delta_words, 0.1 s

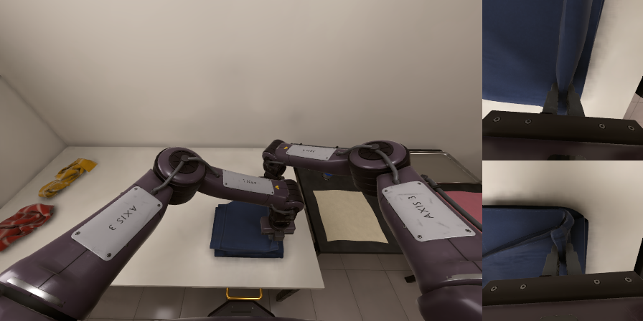R 125 685 431, 0 100 0, 100 0 1, 10. L 124 684 254, 0 100 0, 100 0 2, 12. Base. Head 0 46. Camera 1553, 0 72 69, 100 0 0

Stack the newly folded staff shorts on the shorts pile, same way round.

R right 1 down 1 near 1 close 3 L right 2 down 1 near 1 close 4 B500500500 E500501
